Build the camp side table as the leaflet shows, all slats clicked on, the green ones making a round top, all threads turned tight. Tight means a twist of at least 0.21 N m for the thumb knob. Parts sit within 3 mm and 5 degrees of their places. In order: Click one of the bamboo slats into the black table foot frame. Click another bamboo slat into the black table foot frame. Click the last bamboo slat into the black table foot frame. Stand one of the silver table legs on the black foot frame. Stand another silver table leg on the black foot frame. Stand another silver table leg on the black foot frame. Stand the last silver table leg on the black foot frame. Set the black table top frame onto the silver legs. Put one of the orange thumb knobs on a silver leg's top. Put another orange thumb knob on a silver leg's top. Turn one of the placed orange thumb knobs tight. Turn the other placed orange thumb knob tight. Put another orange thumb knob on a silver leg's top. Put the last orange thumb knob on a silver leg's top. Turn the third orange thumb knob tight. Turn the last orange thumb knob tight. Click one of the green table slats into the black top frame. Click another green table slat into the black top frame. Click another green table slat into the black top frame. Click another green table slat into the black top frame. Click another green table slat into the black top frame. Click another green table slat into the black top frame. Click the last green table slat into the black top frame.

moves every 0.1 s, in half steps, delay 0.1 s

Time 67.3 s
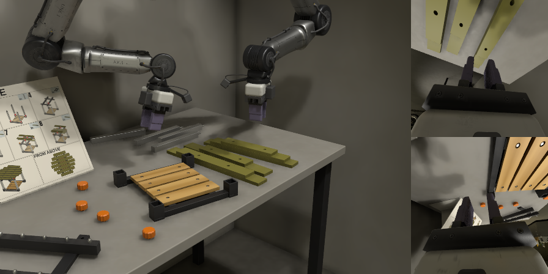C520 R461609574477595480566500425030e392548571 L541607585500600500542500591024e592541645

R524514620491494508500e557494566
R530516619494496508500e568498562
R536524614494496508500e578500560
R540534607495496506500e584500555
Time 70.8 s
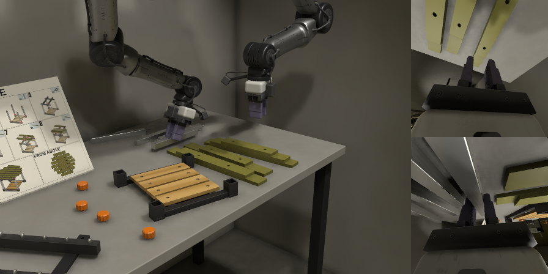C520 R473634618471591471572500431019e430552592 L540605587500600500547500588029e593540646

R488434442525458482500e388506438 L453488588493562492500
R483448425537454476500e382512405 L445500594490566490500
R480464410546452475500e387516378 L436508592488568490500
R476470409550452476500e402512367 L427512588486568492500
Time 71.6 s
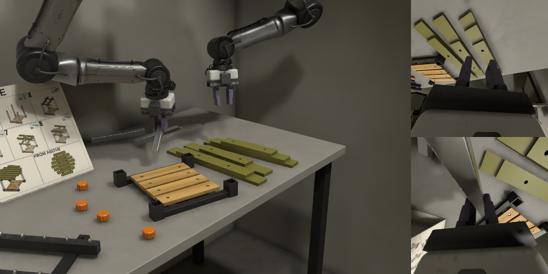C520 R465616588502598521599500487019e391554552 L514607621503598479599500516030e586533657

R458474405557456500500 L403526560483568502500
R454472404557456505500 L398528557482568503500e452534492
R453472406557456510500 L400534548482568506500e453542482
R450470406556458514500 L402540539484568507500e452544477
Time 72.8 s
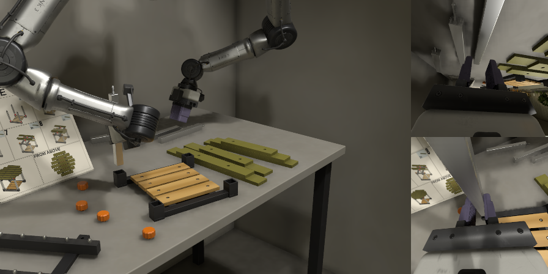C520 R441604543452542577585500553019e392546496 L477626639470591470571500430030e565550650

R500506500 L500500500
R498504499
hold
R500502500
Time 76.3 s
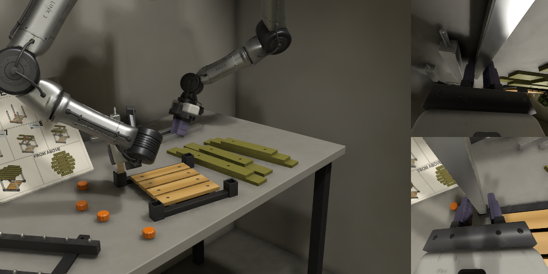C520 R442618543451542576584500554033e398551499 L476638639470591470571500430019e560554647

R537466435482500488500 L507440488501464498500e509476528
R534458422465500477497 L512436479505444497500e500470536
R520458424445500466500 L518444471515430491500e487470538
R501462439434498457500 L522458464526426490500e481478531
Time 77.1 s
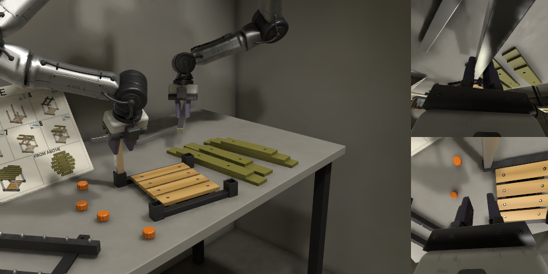C520 R446604521477592533582500558030e382533491 L483620629498598482600501497019e557545657

R460472509450450450500 L513478452541430510500
R458474520458444451500 L513480449540430514500
R456476532465440448500 L510478446538430520500
R454476545475434452500 L507478444536432526500
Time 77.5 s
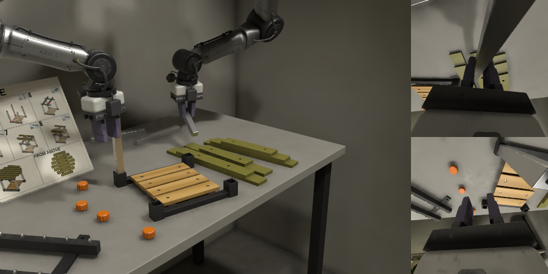C520 R440599521504600499562499578030e368515495 L485616620496600507591501540019e553545658

R449476557484428459500 L505478443532432531500e502506494
R449480567493422471500 L503478438528432533500e508506493
R449484577495418483500 L503478436524432537500
R451486584498418493500 L500478433519432541500
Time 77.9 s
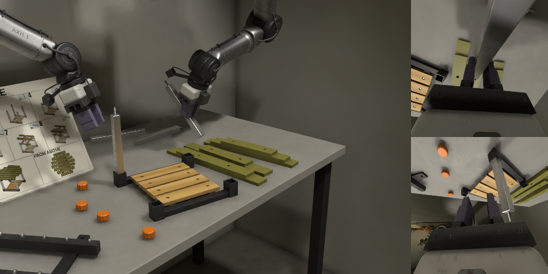C520 R430594531538592494519499598030e362499495 L487611609470593523562500579019e553546657

R453490588501418498500 L500478433515432543500
R458494590500418500500 L498476432509432543500
R463496588500420500500 L500476430503432544500
R467496592500422500500 L500478430498430544500
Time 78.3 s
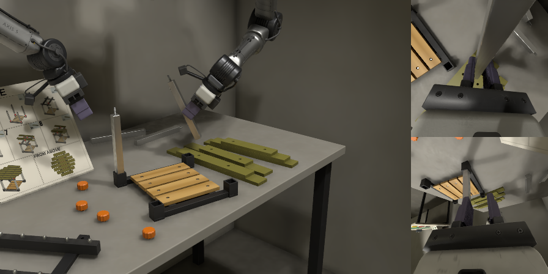C520 R419591550538591519455500589030e361495496 L487606593433574508512500599019e554545658

R473498588502422501500 L500480430493430543500
R477502592500420500500 L501486434490434538500
R482506593500418500500e515574520 L501498442489442530500
R485508596500418500500 L500510459491458518500
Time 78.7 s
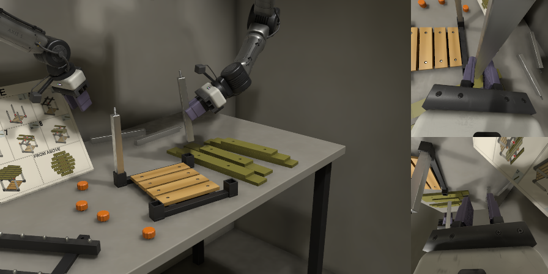C520 R413591568523591536415500552030e361503499 L487602579419551469464500593019e552542661

R490508595500416500500 L499518479494478508500
R495510596500416500500 L501516493
R500514595500416500500 L500512500
R507518593499416502500 L499508502
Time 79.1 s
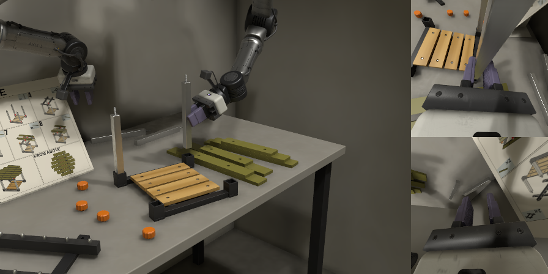C520 R411592588499591542400501496030e367522506 L488604573423542451447500584019e551543660

R510520593499416502500
R517524591499418502500e592618587
R521528589500418500500 L502500501
R528530584500418500500
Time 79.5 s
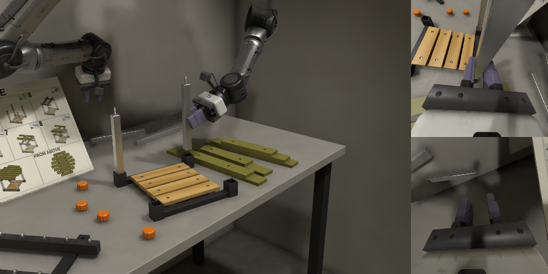C520 R412596607476591535419501442030e381546522 L487606573423542452447500585019e551544660

R530534583499418502500
R534538579499418502500
R538544574500418500500
R540550568500418500500e592520605
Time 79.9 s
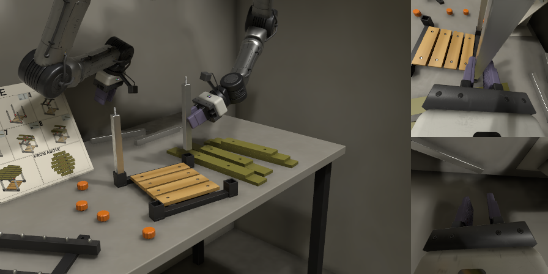C520 R417603624461591515465500406030e403562542 L488606573423542452447500585019e551544660

R541558561498418499500e576502607
R534566550499422502500e554488602
R529574534500428500500e538482587
R519566518500444500500e524482566
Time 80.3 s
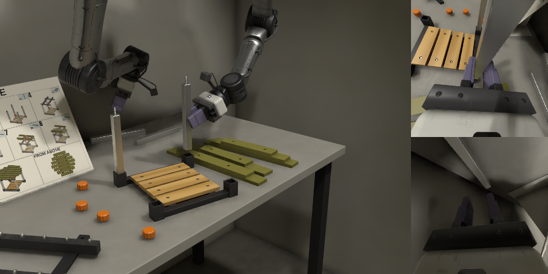C520 R425615637459591491521500402030e419564563 L488606573423542452447500585019e551544660

R509546508501468498500 L498500499
R503528503501488498500
hold
R502504501500500500500
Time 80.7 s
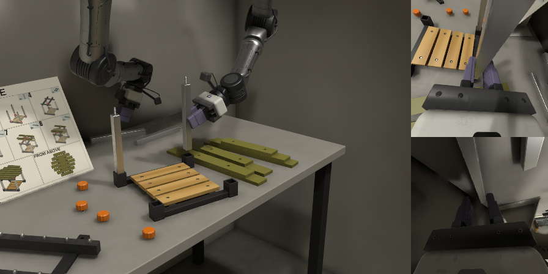C520 R428625639463591480547500412030e424562573 L487606573423542452447500585019e551544660

hold
hold
hold
hold
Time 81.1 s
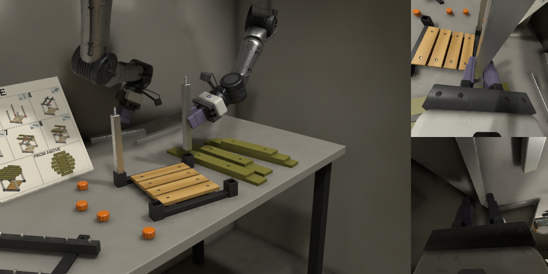C520 R428626640463591480547500412030e424561573 L487606573423542452447500585019e551544660

R498514499 L500506500
R500532500 L501512498
R501548498 L501520498500498500500
R500554500 L501524498
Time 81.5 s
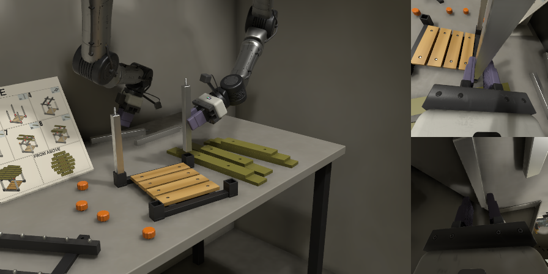C520 R428630639463591480547500412030e425561574 L488607573423542452447500585019e551544659

R500546500 L500528500
R500528500 L500530500
R500512500 L500534500
L501536498
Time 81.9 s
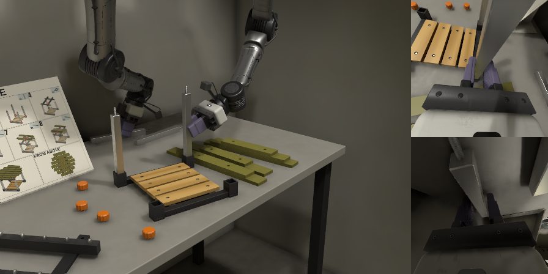C520 R428638639463591480547500412030e428561577 L488613573424542451446500584019e550546657

L500530500
L502522501
hold
hold
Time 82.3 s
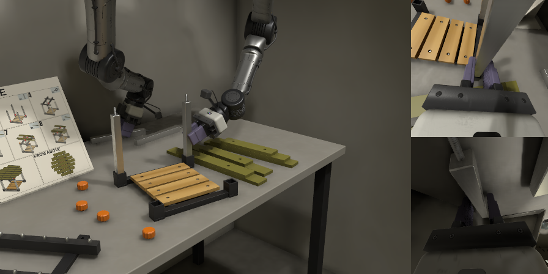C520 R428638639463591480547500412030e428561577 L488619573424542451446500584019e550549654

L500502500501500498500
R500500500500500500480
hold
hold
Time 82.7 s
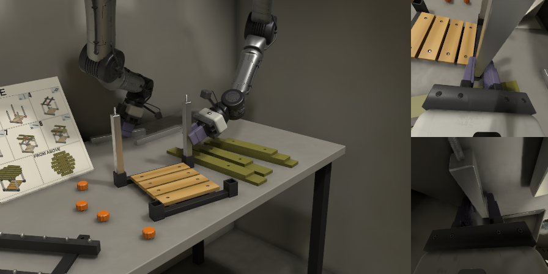C520 R428638639463591480547500412030e428561577 L488619573424542451446500584019e550549654

hold
hold
hold
hold
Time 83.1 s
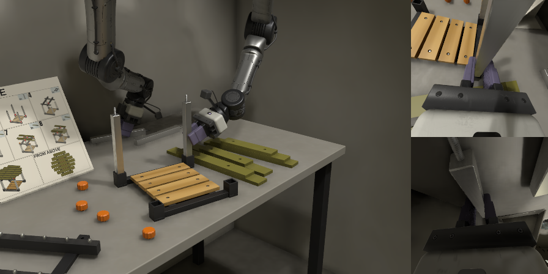C520 R428638639463591480547500412019e428561577 L488619573424542451446500584019e550549654

hold
L500502500500500500514
hold
hold
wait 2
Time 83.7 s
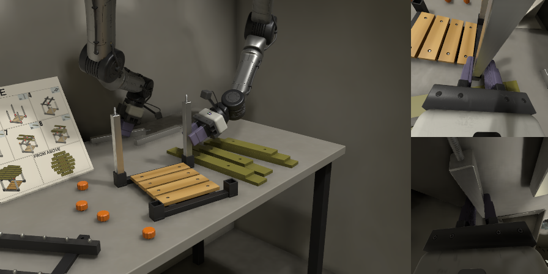C520 R428638639463591480547500412019e428561577 L488619573424542451446500584030e550549654

hold
R500492500 L507496503
R500476500500502500500 L520488513
R503446500500510500500 L539482529503508497500
